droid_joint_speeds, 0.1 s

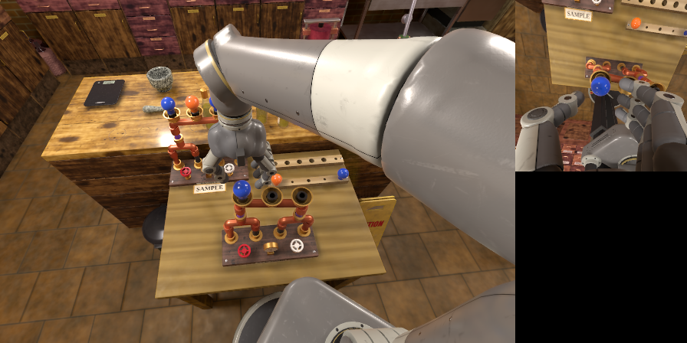R joints -35 3 31 108 -25 81 91, 247 398 454, 0 1 -100, 67 -75 0, 58, tips 0 -42 176, 30 39 178, 0 40 178, -30 39 178. Torso joints 844. Base. Head 32 55. Camera 1 195 922, 48 30 -82, 53 -85 0

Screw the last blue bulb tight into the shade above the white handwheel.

[0.08, -0.04, -0.02, -0.08, -0.03, 0.12, -0.97, 0.62, 0.000, 0.000, 0.000, 0.000, 0.000, 0.000, 0.000, 0.000, 0.000, 0.000, 0.000, 0.000, 0.000, 0.000, 0.000, 0.00, 0.00, 0.00]
